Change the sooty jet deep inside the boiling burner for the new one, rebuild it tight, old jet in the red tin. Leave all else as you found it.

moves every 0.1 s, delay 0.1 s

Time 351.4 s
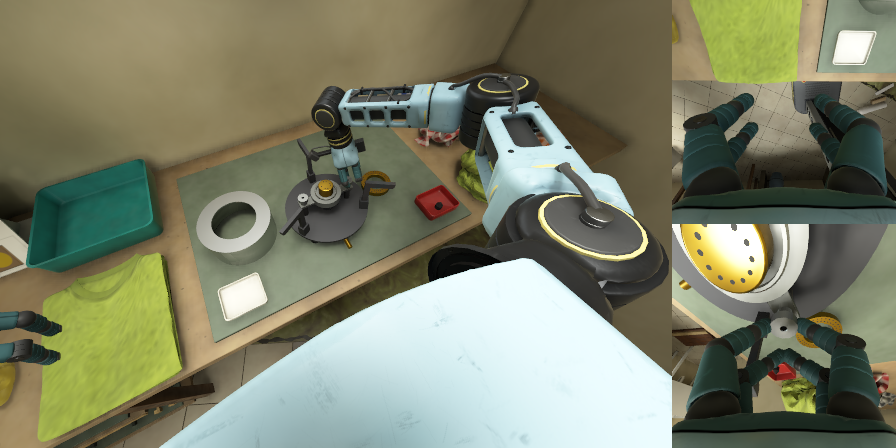C559 R513636368528596495499506600020t519482630i519518630m481505626r481495626e563562335 L399590252502600501589498546062t519539631i519461631m481461631r481539631e386549177 E466559

R501498495500528499500
R501498496500528499500
R501498496500524499500e496499501
R501498496500519499500
R501498497500514500500
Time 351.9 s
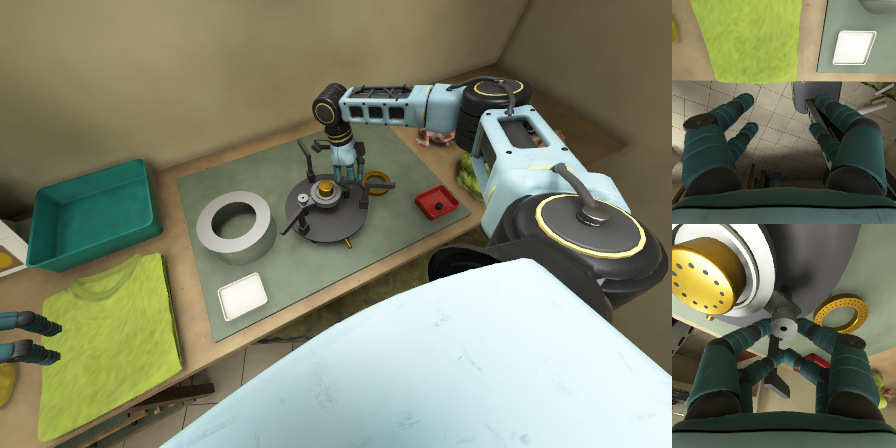C559 R512636366526595485538504593020t518482630i519518630m481505626r481495626e562563335 L399590252502600501589498546062t519539631i519461631m481461631r481539631e386549177 E466559

R501498497500511500500
R501499499500500500500
hold
hold
hold
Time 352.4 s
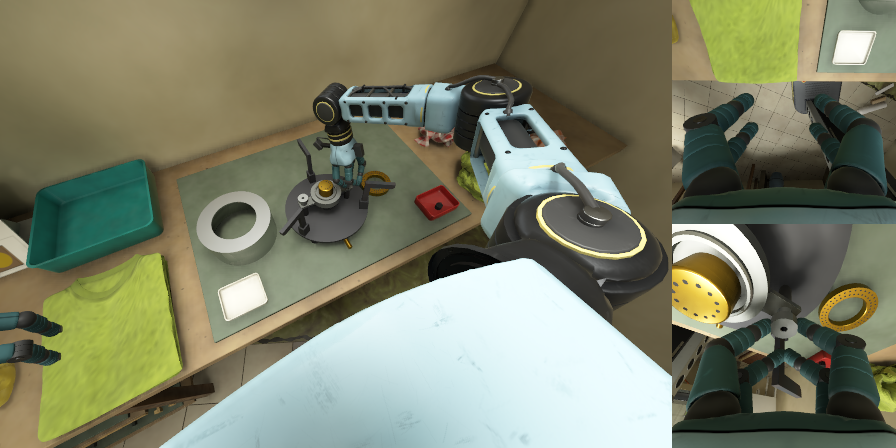C559 R512636366526595483547503588019t518482630i519518630m481505626r481495626e561563336 L399590252502600501589498546062t519539631i519461631m481461631r481539631e386549177 E466559

hold
Rt500527486i500460474m500473480r500527480
Rt500513495i500480491m500487492r500513492
Rt500499500i500501500m500501500r500499500
Rt500498500i500503500m500502500r500497500
Rt500496500i500504500m500504500r500496500
Ri500503500r500497500
hold
